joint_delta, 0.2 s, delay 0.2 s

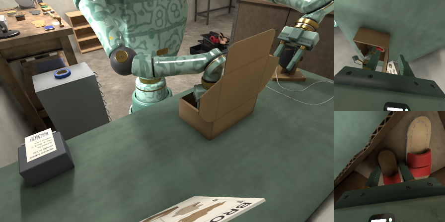R joints 53 3 -67 72 80 -112 122, 461 0 15, 0 -1 -100, 45 89 -1, 51. L joints 75 50 -75 73 138 -85 -48, 552 255 179, 2 -61 -79, 100 5 -1, 51. Torso joints 347. Base. Camera 873 -437 502, -66 41 -63, 55 83 -5

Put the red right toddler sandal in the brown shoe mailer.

R536514511568590403587500 B500500500
